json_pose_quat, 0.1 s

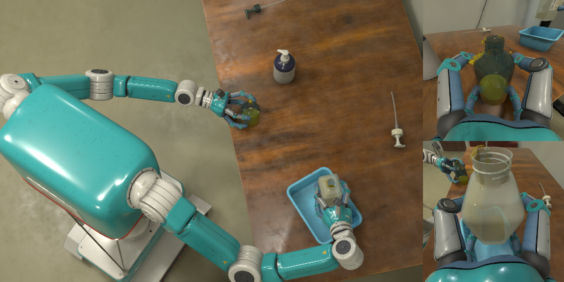R 342 -645 178, 67 60 -42, 27 -74 -62, 82, tips 0 -49 123, 45 0 123, 0 47 123, -48 0 123. L 467 -282 60, 30 -94 -17, -63 -33 70, 79, tips 0 46 123, 45 0 123, 0 -46 123, -47 0 123. Camera -149 -729 1927, 24 25 -94, 56 -83 -8
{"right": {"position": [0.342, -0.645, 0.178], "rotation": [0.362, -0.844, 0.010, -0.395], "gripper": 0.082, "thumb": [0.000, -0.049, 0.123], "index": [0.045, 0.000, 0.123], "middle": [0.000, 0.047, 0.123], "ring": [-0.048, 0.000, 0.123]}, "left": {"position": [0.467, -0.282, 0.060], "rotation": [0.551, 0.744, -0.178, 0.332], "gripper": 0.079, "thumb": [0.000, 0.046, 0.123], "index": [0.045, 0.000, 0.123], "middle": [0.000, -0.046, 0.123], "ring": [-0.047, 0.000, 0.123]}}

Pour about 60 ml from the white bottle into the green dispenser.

{"right": {"position": [0.337, -0.651, 0.179], "rotation": [0.368, -0.843, 0.017, -0.392], "gripper": 0.067, "thumb": [0.000, -0.033, 0.121], "index": [0.022, 0.000, 0.119], "middle": [0.000, 0.023, 0.119], "ring": [-0.023, 0.000, 0.119]}, "left": {"position": [0.466, -0.282, 0.060], "rotation": [0.552, 0.744, -0.178, 0.333], "gripper": 0.064, "thumb": [0.000, 0.031, 0.121], "index": [0.020, 0.000, 0.118], "middle": [0.000, -0.022, 0.119], "ring": [-0.022, 0.000, 0.119]}}
